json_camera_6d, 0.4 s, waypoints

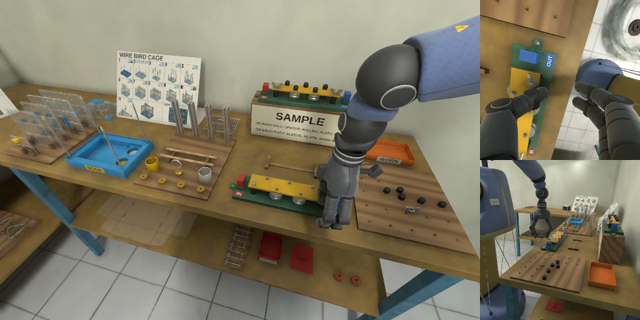R 224 129 572, 0 75 66, -10 66 -74, 46, tips 0 -33 176, 15 36 178, -15 35 178. Camera 546, 0 -75 -67
{"arm": {"position": [0.224, 0.129, 0.572], "rotation": [0.995, 0.065, -0.075, -0.099, 0.661, -0.744], "gripper": 0.046, "thumb": [0.000, -0.033, 0.176], "index": [0.015, 0.036, 0.178], "middle": [-0.015, 0.035, 0.178]}}

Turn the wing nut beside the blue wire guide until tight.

{"arm": {"position": [0.232, 0.108, 0.597], "rotation": [0.995, 0.066, -0.071, -0.096, 0.660, -0.745], "gripper": 0.050, "thumb": [0.000, -0.037, 0.177], "index": [0.015, 0.036, 0.178], "middle": [-0.015, 0.035, 0.178]}}
